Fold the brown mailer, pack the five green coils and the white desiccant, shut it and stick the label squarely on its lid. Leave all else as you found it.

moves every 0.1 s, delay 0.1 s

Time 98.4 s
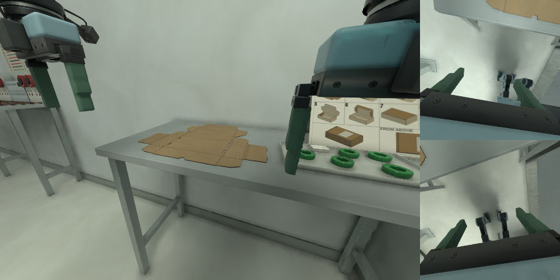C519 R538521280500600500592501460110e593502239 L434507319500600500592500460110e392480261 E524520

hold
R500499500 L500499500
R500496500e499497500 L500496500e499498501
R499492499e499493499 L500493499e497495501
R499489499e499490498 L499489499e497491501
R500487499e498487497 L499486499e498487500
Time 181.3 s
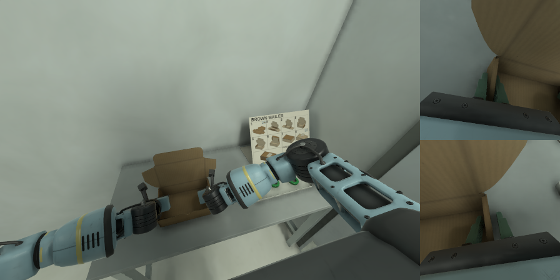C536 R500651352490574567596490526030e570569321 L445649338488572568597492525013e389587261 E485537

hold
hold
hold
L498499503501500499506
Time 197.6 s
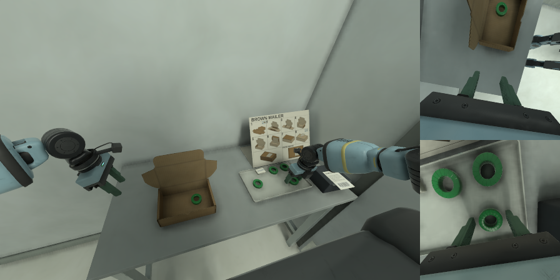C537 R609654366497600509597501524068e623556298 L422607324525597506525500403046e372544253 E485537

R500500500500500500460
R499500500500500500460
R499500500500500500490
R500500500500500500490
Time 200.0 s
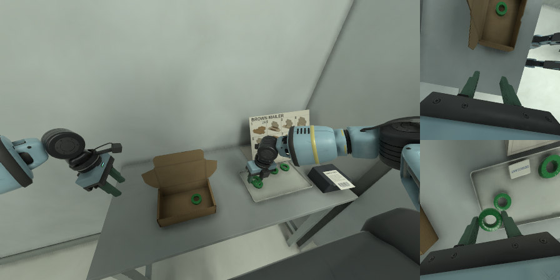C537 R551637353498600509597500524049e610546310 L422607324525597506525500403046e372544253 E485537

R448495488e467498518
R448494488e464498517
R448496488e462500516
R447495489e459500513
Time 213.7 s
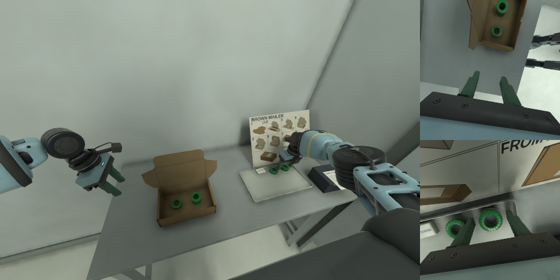C537 R607653389497600509597500524067e598569313 L422606324525597507525500403046e372544253 E485537

R500500500500500500460
R500497500500500500490
R500480501500500500490
R501464501500500500490
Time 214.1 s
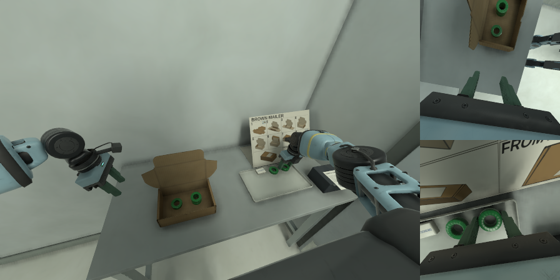C537 R607653389497600509597501524049e599569313 L422606324525597506525500403046e372544253 E485537

R501471500
R499490499
R499499500
Re499496501
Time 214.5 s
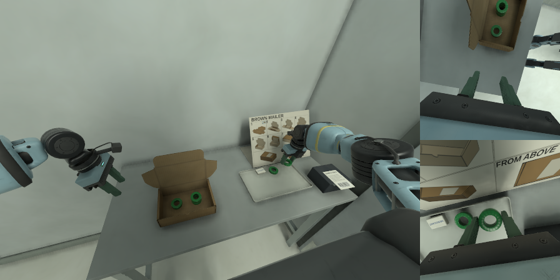C536 R607643389497600509597500524049e605561312 L422606324525597506525500403046e371544254 E485537

hold
hold
hold
hold
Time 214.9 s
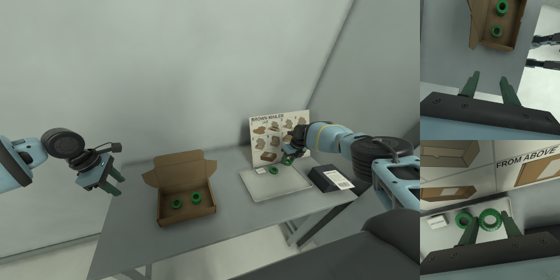C537 R607643389497600509597500524049e604560312 L422606324525597506525500403046e372544253 E485537

R484492494
R469484487
R459485481
R454493478e510483495
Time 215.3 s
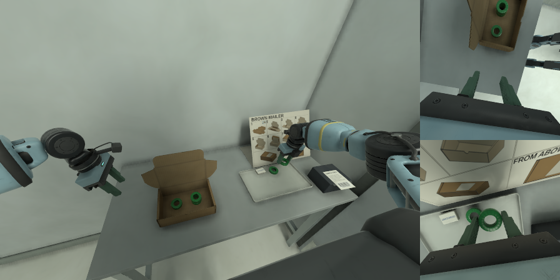C537 R599638385498600509597500524049e609556310 L422606324525597507525500403046e371544253 E485537

R450498478e503487499
R449499478e499491501
R449499477e496493503
R450499477500500501500e493494505
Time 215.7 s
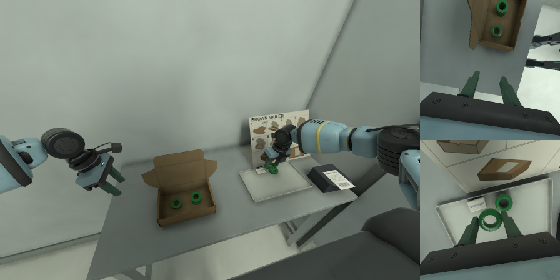C537 R577637375498600509597500524049e611550309 L422606324525597506525500403046e372544253 E485537

R450498477e490495507
R450496478e486494509
R449496477e482494511
R449495478e480495511
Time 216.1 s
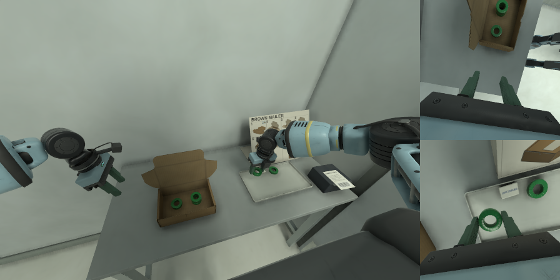C537 R556636365498600509597500524049e607547312 L422607324525597506525500403046e372544253 E485537

R449494479e477496512
R449494479e473496513
R449496480e470497513
R449496481e467498512
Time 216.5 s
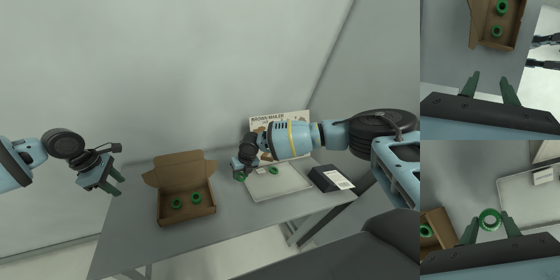C537 R534634356498600509597500524049e597545317 L422606324525597506525500403046e372544253 E485537

R448498481499500501500e464500511
R448498482e461501510
R448500483e458503509
R447501484e456504507
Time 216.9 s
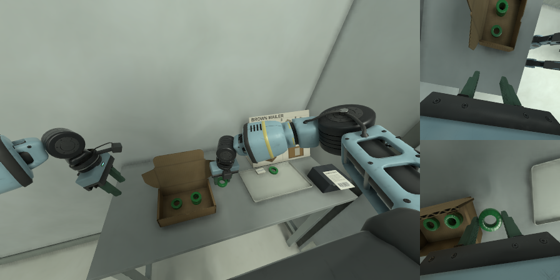C537 R512634348497600508597500524049e581545322 L422607324525597506525500403046e372544253 E485537

R447503485e454506504
R447504485e453508501
R448507486e453510499
R448510486e452513496
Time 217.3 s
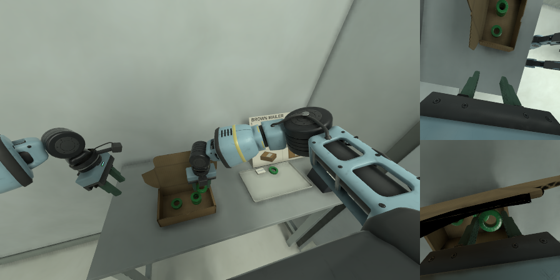C537 R489635342498600508597500524049e561548324 L422607324525597507525500403046e372544254 E485537

R449513486e452516492
R451517487e453519487
R462524490e461522486
R474528494
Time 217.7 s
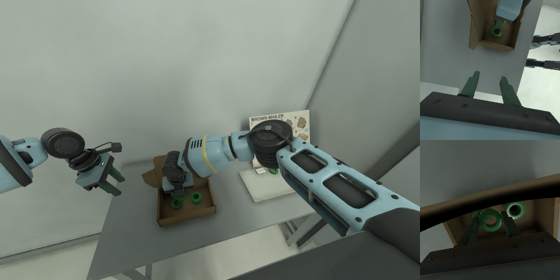C537 R467642336498600508597500524049e540555320 L422606324525597507525500403046e372544254 E485537

R487521497
R497509499501500500511
R501501501
hold
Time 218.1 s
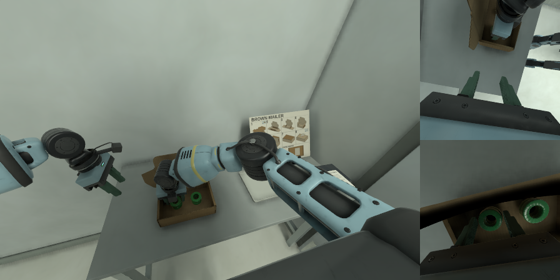C537 R462649334498600509597500524060e532561316 L422607324525597506525500403046e372544253 E485537

hold
hold
hold
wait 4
R501489500
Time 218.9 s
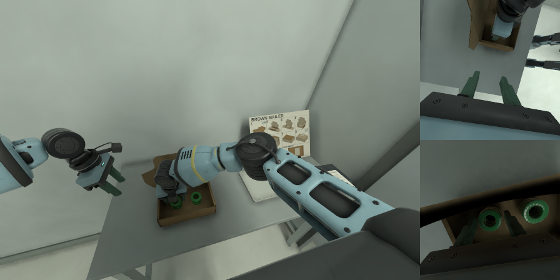C537 R463649334498600509597500524060e532561316 L422607324525597506525500403046e372544253 E485537

R503478501
R515470504
R530470507e533474514
R543478511e543476514
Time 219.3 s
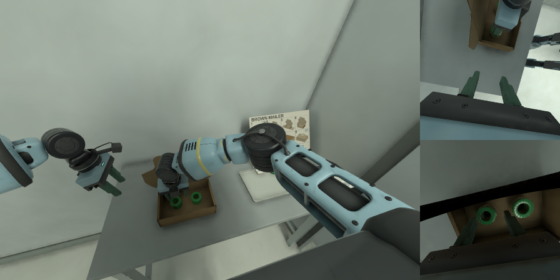C536 R467639336498600509597500524060e537556319 L422607324525597507525500403046e372544254 E485537

R550488512e548484511
R553494513e549489507
R553498514e548492503
R553501515500498500500e547494500
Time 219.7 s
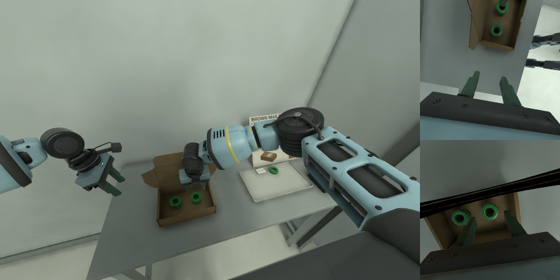C537 R488634341497600509597500524060e556548323 L422606324525597507525500403046e371544253 E485537

R553502515500496500500e546496498
R552503516501494500500e546497495
R552503517501491500503e544498493
R551502519501490500500e543498490
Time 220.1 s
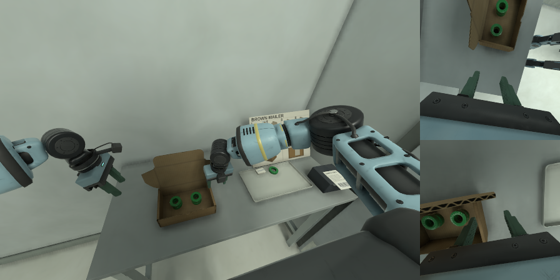C537 R511635348496599510595501531060e577546323 L422607324525597506525500403046e372544253 E485537

R551503519501490500504e540500489
R550502520502491501500e538500487
R550502521501491501500e535502486
R550501523501490500500e531502486
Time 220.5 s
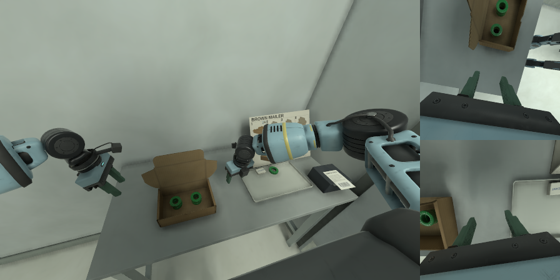C537 R533636356493599511590501544064e594546318 L422606324525597506525500403046e372544253 E485537

R549502523502490500503e527503486
R549501523502490500500e524504486
R549499524502490501500e521504487
R549502523501490500500e517506489
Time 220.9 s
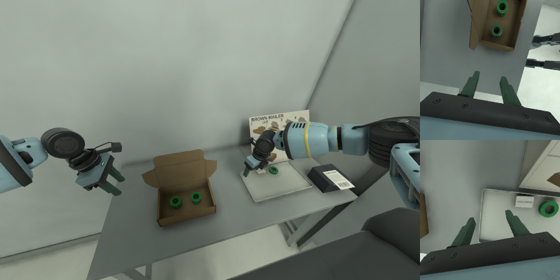C537 R554636367490599512582501557067e607547312 L422606324525597507525500403046e372544254 E485537

R549502524501490500500e514506491
R549501524502492500500e511506492
R549503522501494500500e506509495
R547509522501496500500e500512499
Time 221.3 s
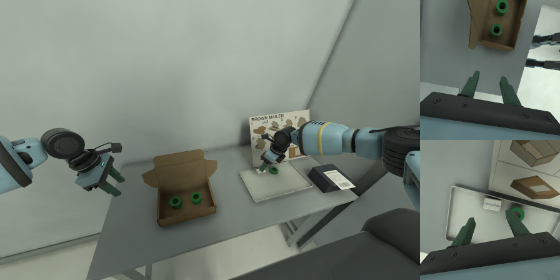C537 R575637377488598513574500568067e613550308 L422606324525597506525500403046e372544253 E485537

R541516519e494515503
R524512511
R508503505
R500501500
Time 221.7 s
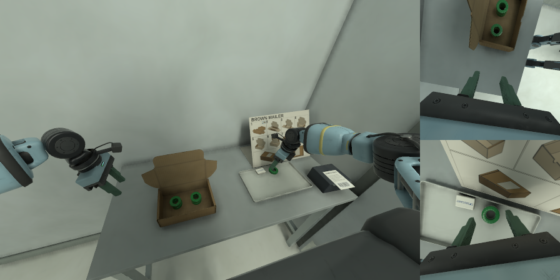C537 R589642383487598513572501569067e612555308 L422607324525597507525500403046e371544253 E485537

hold
hold
hold
R500515500
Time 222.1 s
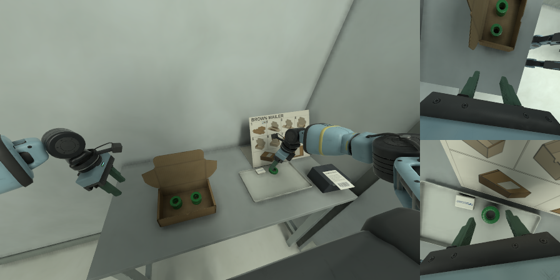C537 R589642384487598513572500569067e612555308 L422607324525597506525500403046e372544254 E485537

R500529499
R500529499
R500518500
R500509500
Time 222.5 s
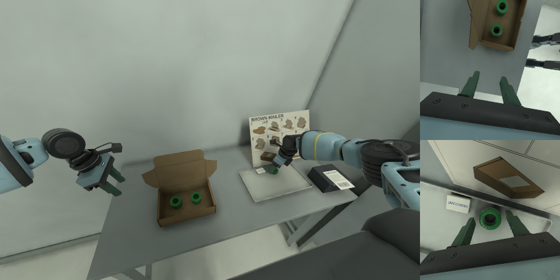C537 R589651383487598513572500569067e609561309 L422607324525597506525500403046e372544253 E485537

R500503500
hold
R500500500500500500460
R500500500500500500460
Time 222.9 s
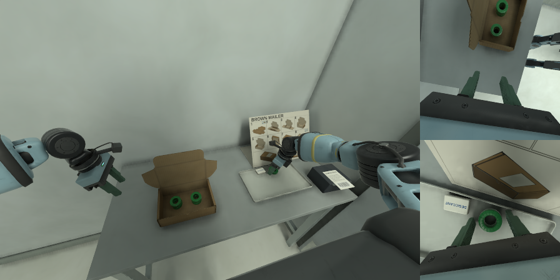C537 R589653383487598513572500569067e608562310 L422607324525597506525500403046e372544254 E485537

R500500500500500500460
R500500500500500500460
R500497500500500500490
R500480500500500500490
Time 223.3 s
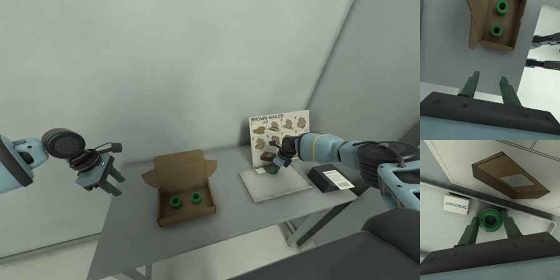C537 R589653383487598513572500569049e608562310 L422607324525597506525500403046e372544254 E485537

R501464500500500500490
R500470500e509481497
hold
hold
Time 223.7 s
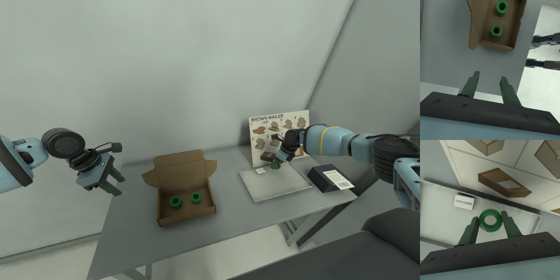C536 R589642383487598513572500569049e612556308 L422607324525597506525500403046e372544254 E485537

hold
hold
hold
hold
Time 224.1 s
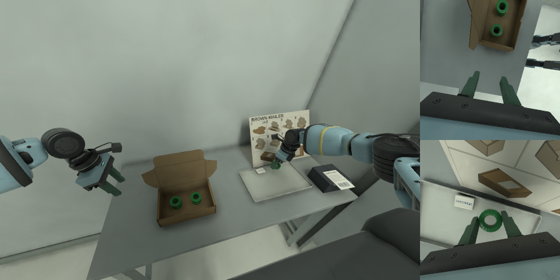C537 R589642383487598513572500569049e612556308 L422607324525597506525500403046e372544253 E485537

hold
R484489493500502500500
R467479486500503500500
R457481482500503500500
R453492480500503500500e496488504
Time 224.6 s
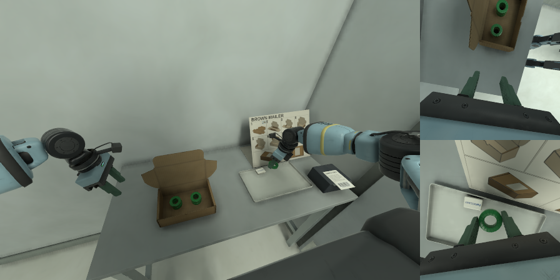C537 R582638380488598514574500568049e613552307 L422607324525597506525500403046e371544253 E485537

R451498480500504500500
R451498480499504501500
R452498479499504501500
R451498479500504501500e483494511
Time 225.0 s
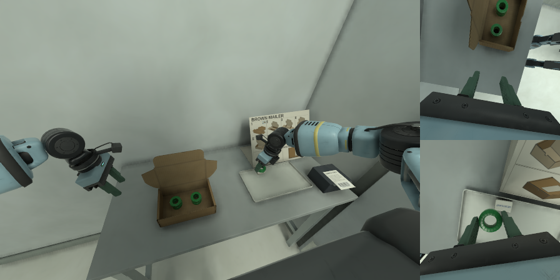C537 R562636371489598514577500564049e611548309 L422607324525597506525500403046e372544253 E485537

R451498479500504500500e480493512
R452497479500504500500e478495513
R452497479500504501500e476496512
R452496478500504501500e473496513
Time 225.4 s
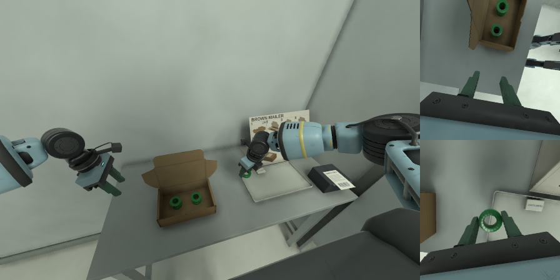C537 R541635362490598515581500559049e603546314 L422606324525597506525500403046e372544253 E485537

R451495479500504500500e469497513
R452498479499504500500e466500513
R451496481500504501500e464499511
R452499481500504500500e462501510
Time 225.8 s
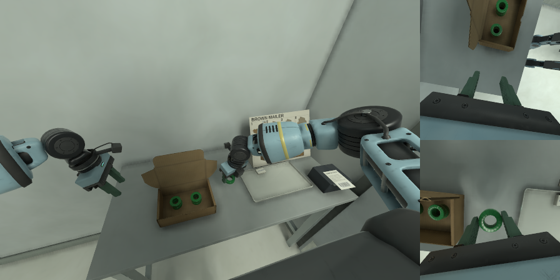C537 R520633353490598515584500554049e590544320 L422606324525597506525500403046e372544253 E485537

R451500481500504500500e459503508
R451502482500503501500e457505506
R452509483e456509504
R456519484e458515502
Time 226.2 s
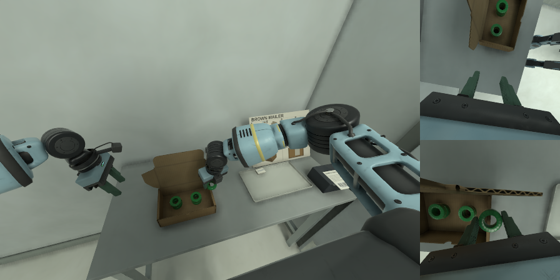C537 R499634345491598516587500549049e572546323 L422606324525597507525500403046e372544254 E485537

R469524489500500500500
R483526494
R494518497
R499506500500500500511
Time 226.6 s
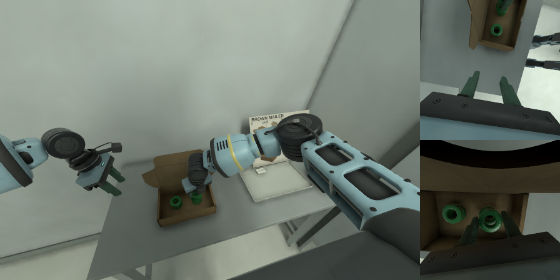C537 R485643340491598515587500548049e558553323 L422607324525597506525500403046e372544253 E485537

hold
R500500499
hold
hold
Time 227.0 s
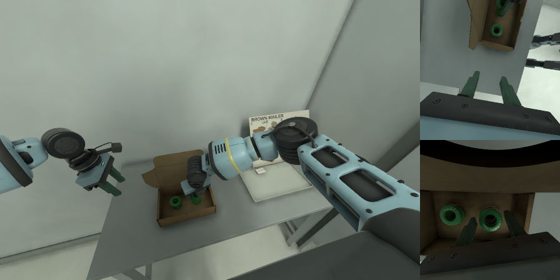C537 R485645340491598515587500548060e557554323 L422607324525597506525500403046e372544254 E485537

hold
R500489500
R502478501
R514471505500502500500
